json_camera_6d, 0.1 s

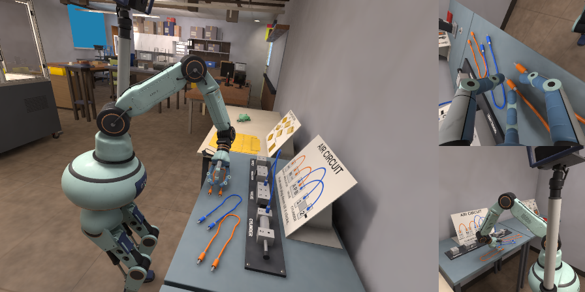R -12 164 931, -19 89 -42, 4 43 90, 30, tips 0 -23 147, 20 12 146, -20 12 146. Base. Camera 572, 10 -91 -41
{"arm": {"position": [-0.012, 0.164, 0.931], "rotation": [-0.982, -0.149, 0.118, 0.043, 0.430, 0.902], "gripper": 0.030, "thumb": [0.000, -0.023, 0.147], "index": [0.020, 0.012, 0.146], "middle": [-0.020, 0.012, 0.146]}, "base": [0.000, 0.000, 0.000]}

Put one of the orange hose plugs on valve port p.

{"arm": {"position": [0.000, 0.179, 0.925], "rotation": [-0.989, -0.127, 0.077, 0.014, 0.433, 0.901], "gripper": 0.019, "thumb": [0.000, -0.018, 0.146], "index": [0.015, 0.009, 0.145], "middle": [-0.015, 0.009, 0.145]}, "base": [0.000, 0.000, 0.000]}
